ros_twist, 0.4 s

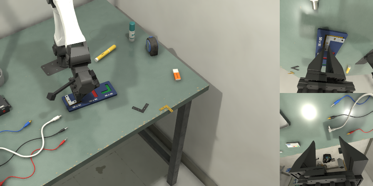R 399 -292 121, 8 4 -100, 0 100 4, 75. L 288 228 25, -9 20 -98, -99 12 11, 11. Camera 1311 -261 1280, -54 41 -73, 58 81 4

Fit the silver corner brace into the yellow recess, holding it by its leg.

right_twist: {linear: {x: 0.000, y: 0.000, z: 0.000}, angular: {x: 0.00, y: 0.00, z: 0.00}}
right_gripper: {position: 0.075}
left_twist: {linear: {x: 0.011, y: -0.009, z: -0.002}, angular: {x: -0.01, y: -0.05, z: 0.00}}
left_gripper: {position: 0.001}
